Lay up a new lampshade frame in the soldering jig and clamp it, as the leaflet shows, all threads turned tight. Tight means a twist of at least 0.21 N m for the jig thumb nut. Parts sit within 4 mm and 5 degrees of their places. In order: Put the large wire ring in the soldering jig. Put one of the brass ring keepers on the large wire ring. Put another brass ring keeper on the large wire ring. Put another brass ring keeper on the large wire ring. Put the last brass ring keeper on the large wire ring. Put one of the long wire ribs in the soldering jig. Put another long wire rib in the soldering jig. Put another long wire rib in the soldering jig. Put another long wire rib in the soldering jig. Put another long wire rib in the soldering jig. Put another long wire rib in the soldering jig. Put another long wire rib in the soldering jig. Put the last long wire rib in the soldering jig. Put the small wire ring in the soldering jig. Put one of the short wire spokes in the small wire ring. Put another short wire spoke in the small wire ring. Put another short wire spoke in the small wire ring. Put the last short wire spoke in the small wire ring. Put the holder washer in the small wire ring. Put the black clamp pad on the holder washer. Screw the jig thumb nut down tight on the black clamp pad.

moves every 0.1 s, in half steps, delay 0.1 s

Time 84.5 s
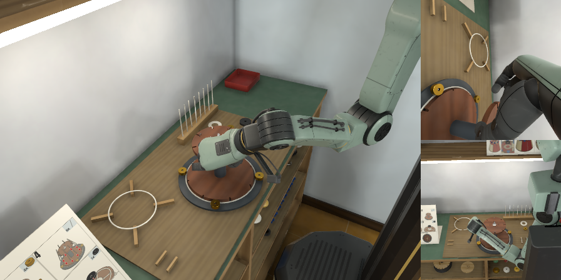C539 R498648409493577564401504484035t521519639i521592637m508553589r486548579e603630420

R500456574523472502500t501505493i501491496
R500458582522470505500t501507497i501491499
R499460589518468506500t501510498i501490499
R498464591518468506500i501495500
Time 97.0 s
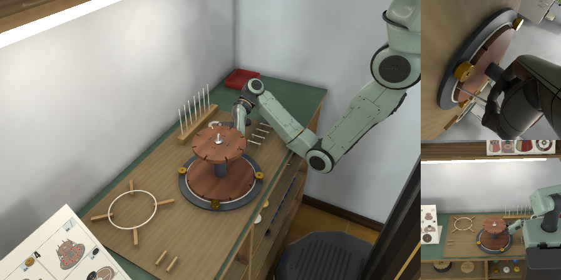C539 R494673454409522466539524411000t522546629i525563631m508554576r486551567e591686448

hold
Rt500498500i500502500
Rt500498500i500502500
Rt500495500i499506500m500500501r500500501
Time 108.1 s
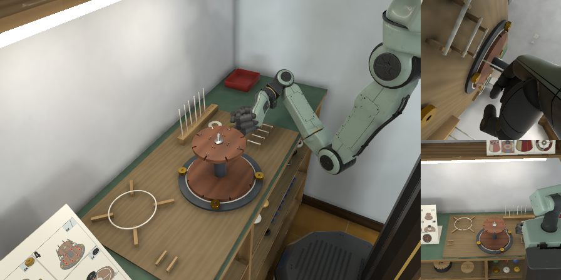C539 R509673486404527497506511401005t522539629i524574630m508552589r486549579e598686454

R449502595493502504500
R451502595491502506500
R459502591490500509500
R463502581491500506500
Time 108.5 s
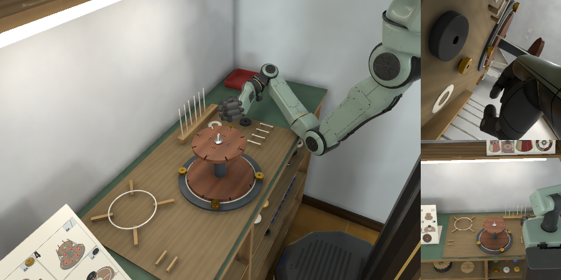C539 R498673506403522494507504400005t522539629i524574630m508552589r486549579e590678471

R459502560493500506500
R453502536
R454502515498502500500
R464500503500502500500
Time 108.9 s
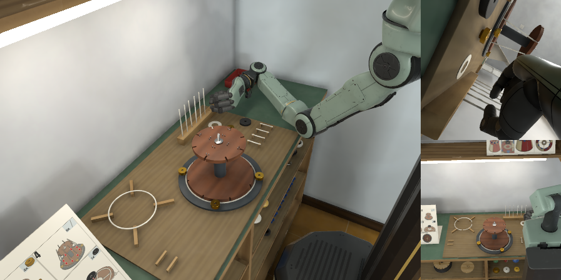C539 R489673518402518492508500400005t522539629i524574630m508552589r486549579e583671480

R481500497
R494500500
R500500500
hold
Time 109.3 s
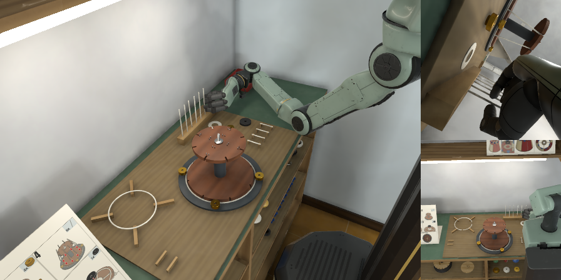C539 R486673518402518493507500400005t522539629i524574630m508552589r486549579e582670480

Rt500502500i500498500
Rt500505500i500495500
hold
Rt500504500i500495500
Rt500503500i500495500
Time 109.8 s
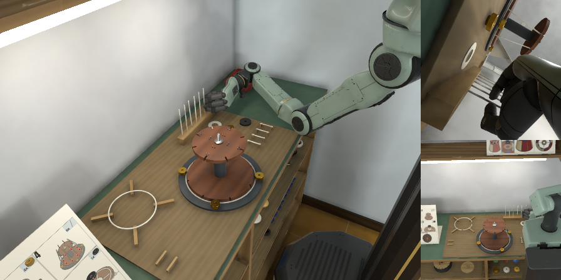C539 R486673518402518493507500400000t522544629i524570631m508552589r486549579e582670480

Rt500503500i500495500
Rt500504500i501495500
Rt500504500
Rt500500499i500499499
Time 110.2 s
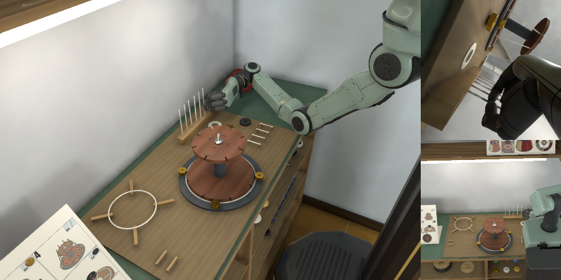C539 R486673518402518493507500400000t522547629i525565631m508552589r486549579e582670480

Rt500501498i500497498m500500499r500500499
Rt501502498m500500496r500500497
Rt501503498i501496498r500500496
Rt501504498i501496498m500500496
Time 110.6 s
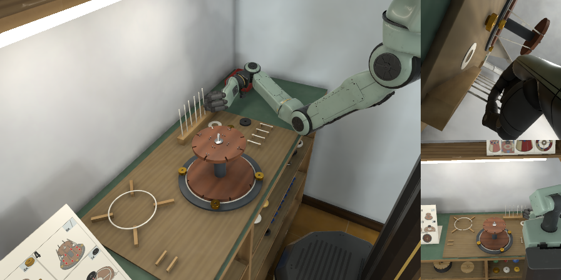C539 R486673518402518493507500400000t522547628i525564631m508552587r486549577e582670480

Ri501495498m500500496r500500497
Rt501505498r500500497
Ri501495497m500500496r500500497
Rm500500496r500501497
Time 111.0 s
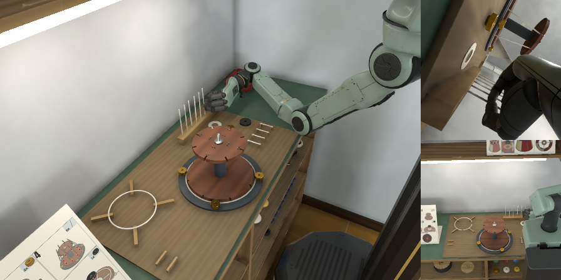C539 R486673518402518493507500400000t522547628i525564631m508553582r486549573e582670480

Rr500501497
R500498500m501500497r500501497
R502498500m501501497r500501497
R504490499
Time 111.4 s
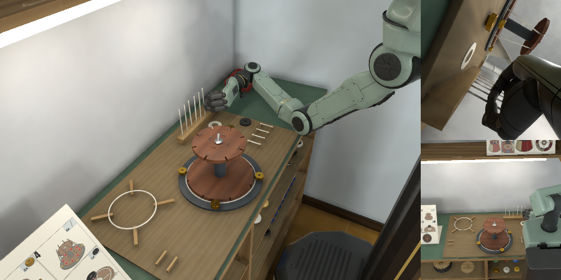C539 R486673518402518493507500400000t522547628i525564631m508553578r486550570e582670480

R502470500
R501454498r500501499
R507450488500498498500
R518456473
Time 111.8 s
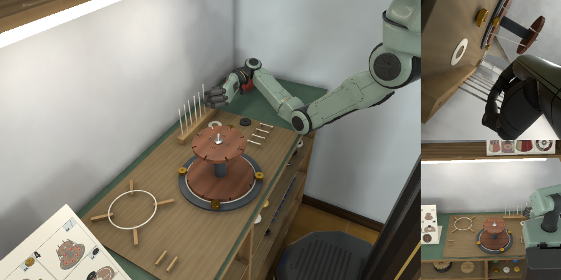C539 R486666517402518493507500400000t522547628i525564631m509554576r486551568e582670480

R535472450500498498500
R548488428500496498500
R554496419500498498500
R555498416500500498500
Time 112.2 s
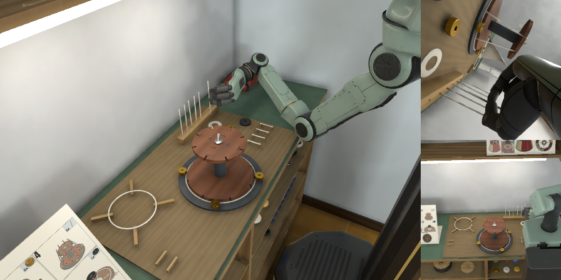C539 R495661505403521491509500400000t522547628i525564631m509554576r486551568e588678470

R555500414500500498500
R553500415500500498500
R553500415501500498500
R553502413501502496500
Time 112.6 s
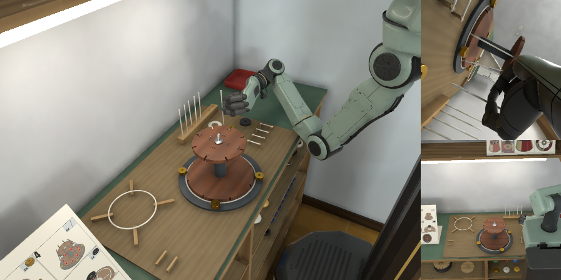C539 R507660486403523494507500400000t522547628i525564631m509554576r486551568e598686455

R550504411503502495500
R546506410503500495500
R543508409502498493500
R541510409501496489500
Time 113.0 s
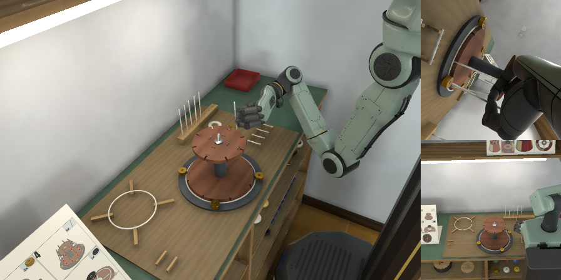C539 R517661467404527497504502400000t522547628i525564631m509554576r486551568e607690438

R537514408501492487500
R534516411501488485500
R527518417500486484500
R516520430500486484500
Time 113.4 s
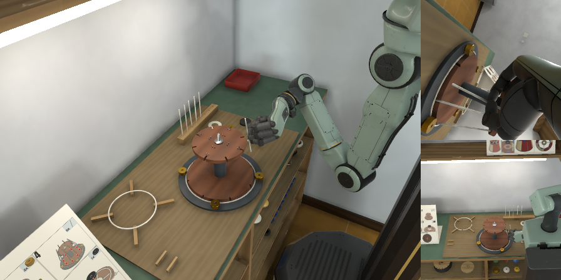C539 R526665447407537492510503401000t522547628i525564631m509554576r486551568e614691427

R497524455500488490500
R486522477499492494500
R487512491
hold
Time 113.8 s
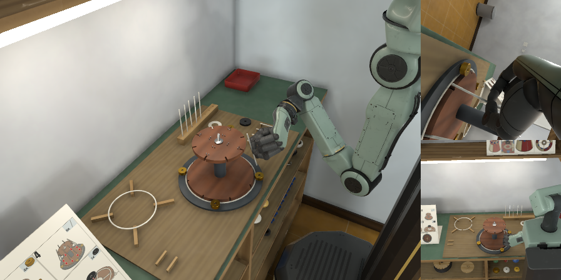C539 R525669438411543486516502401000t522547628i525564631m509554576r486551568e615691426

hold
R494500500499500502500
R485500499497502503500
R481500499
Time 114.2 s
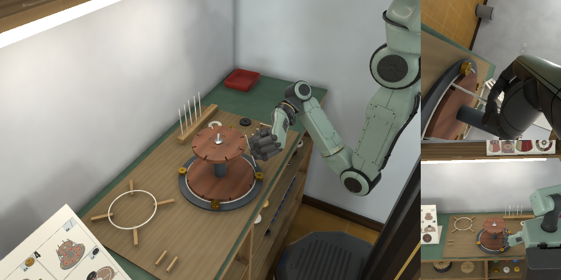C539 R524669438411542486516501401000t522547628i525564631m509554576r486551568e615691426

R485502498
R491506498
R498510499
hold
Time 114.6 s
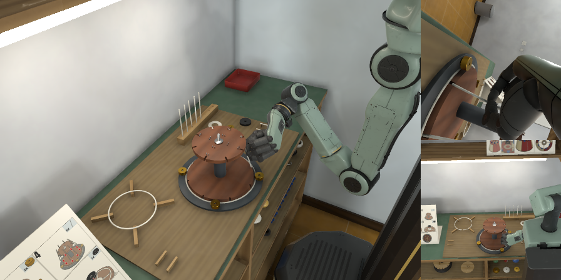C539 R521670438410542486516501401000t522547628i525564631m509554576r486551568e615691426

R500504500
hold
hold
Rt501504498i501496498
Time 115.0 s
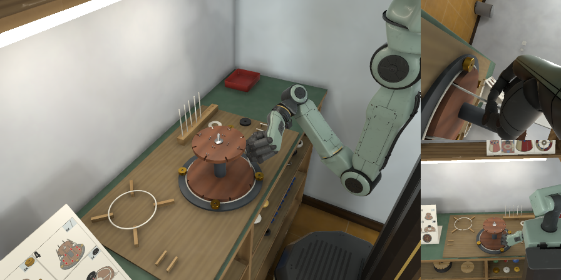C539 R521671438410542486515501401000t523547628i526564631m509554576r486551568e615691426

Rt500501499i500499499
Rt500499500i500501500
hold
Rt500499500i500501500
Rt500498500i500503500m500500501r500499501
Rt500494500i499506500m500499506r500498506
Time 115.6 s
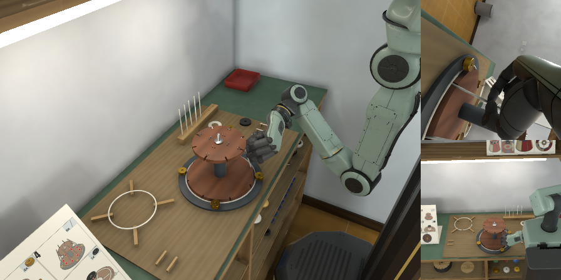C539 R521671438410542486515501401000t522546628i526565630m509554576r486551568e615691426

Rt500492500i499508500m499500507r500497508
Rt500495500m499500507r500498508
Ri499504500m499500507r500499506
Rm500499506r500500504
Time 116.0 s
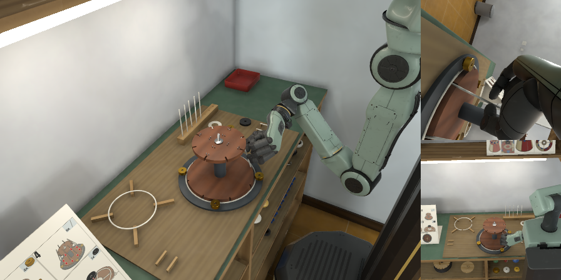C539 R521671438410542486515501401004t522539628i525573630m508553584r486548576e615691426

hold
R504498501
R519494503r500500501
R533490510
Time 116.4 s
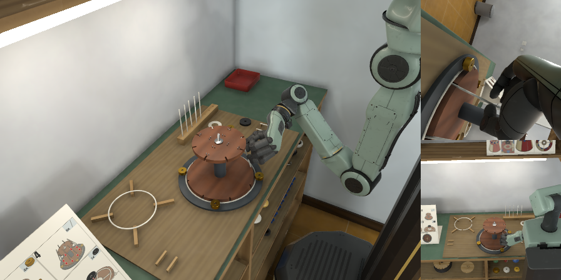C539 R522671438410542486516501401004t522539628i524574631m508552589r486548579e615691426

R530490538499510504500
R517492568498522507500
R495494586498530507500
R474492593500532506500
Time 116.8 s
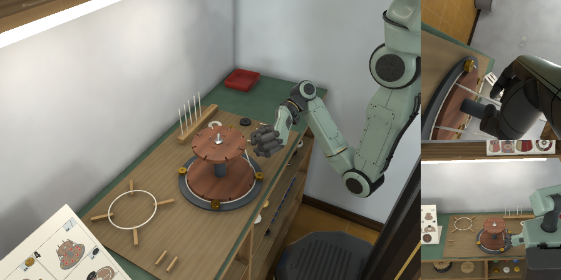C539 R527669449408539495505500400004t522539628i524574631m508552589r486548580e615691425

R455494594499532504500
R444494590501534504500
R431494581501534504500
R423496571502532501500
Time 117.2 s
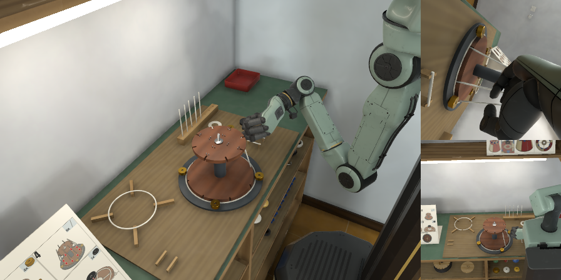C539 R517667469408536517482499402004t522539628i524574631m508552589r486548580e611691432

R414500559503532503500
R407504548503534505500
R399508531504534507500
R397512515506534509500
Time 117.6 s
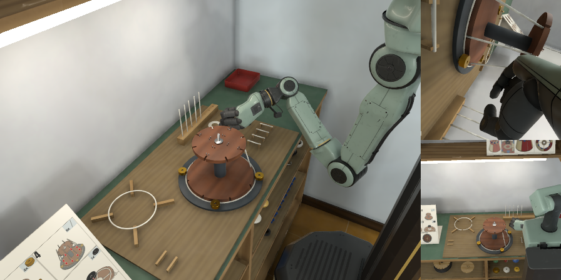C539 R497667482414534538459499409004t522539628i524574631m508552589r486548580e605691436

R402516495509532512500
R412520479510528514500
R428522466510524514500
R442520465510518514500
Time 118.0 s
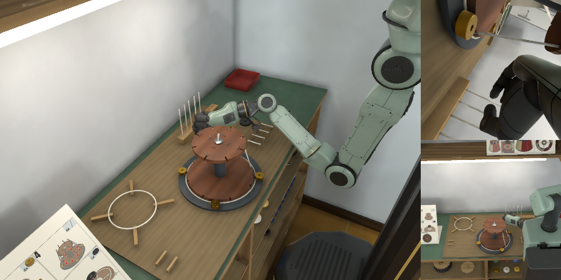C539 R477671482423525559440500420004t522539628i524574631m508552589r486548580e604691433

R455514484509510510500
R463506509
R466502523
R471500524
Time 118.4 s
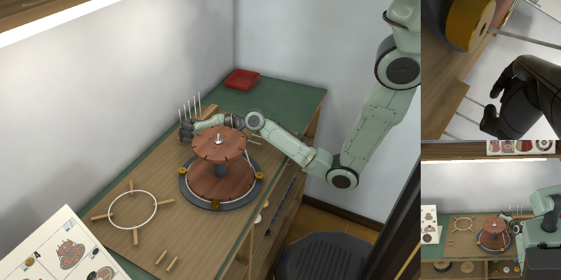C539 R468673481426518565434500425004t522539628i524574631m508552589r486548580e600690434

R483498513
hold
hold
hold
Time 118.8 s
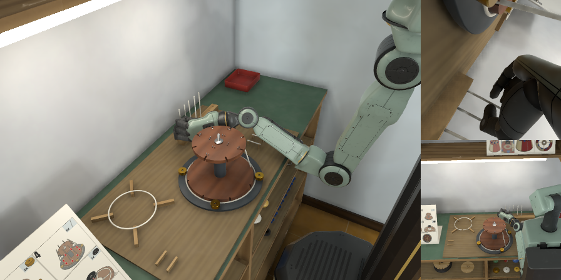C539 R465673483426518565434500424004t522539628i524574631m508552589r486548580e598690435

Rt500501500i500498500
Rt500504500i500495500
hold
Rt500504500i501495500
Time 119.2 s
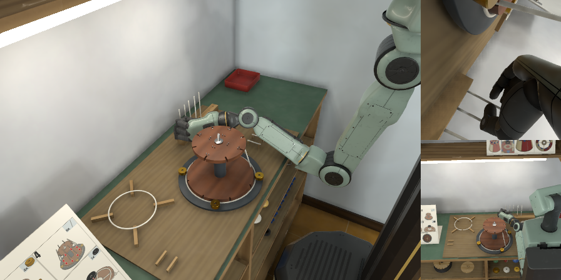C539 R465673483426518565435500424000t522542628i524570631m508552589r486548580e598690435

Ri501495500
Rt500502500i501495500
Rt500503500i500495500
Rt500503500i500496500
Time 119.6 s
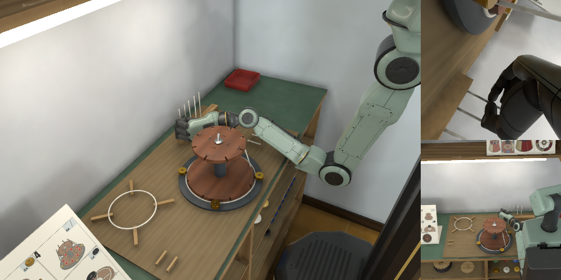C539 R465673483426518565435500424000t522545628i525565631m508552589r486548580e598690435

Rt500504500
Rt500504500
Rt500501499i500498498
Rt500502498i501496497m500500498r500501497
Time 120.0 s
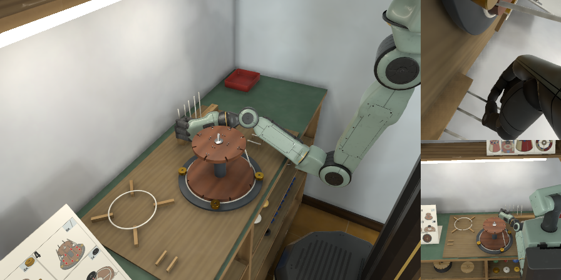C539 R465673483426518565435500424000t522547629i525564631m508552589r486548580e598690435

Rt501504497i502493496m500500496r500500496
Ri501494497
Rm500500496r500500497
Rm500500496r500500497
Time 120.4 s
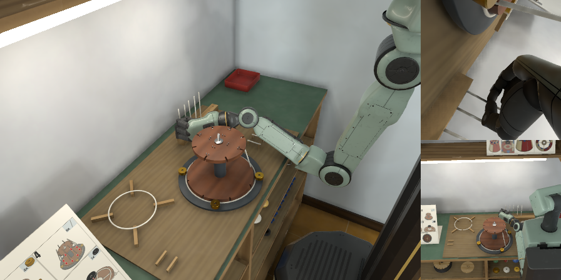C539 R465673483426518565435500424000t522547628i525563631m508552585r486548576e598690435

Rt501505497m500500496r500500497
R502498500m500500496r500501497
R501492498m500500496r500501497
R501472498
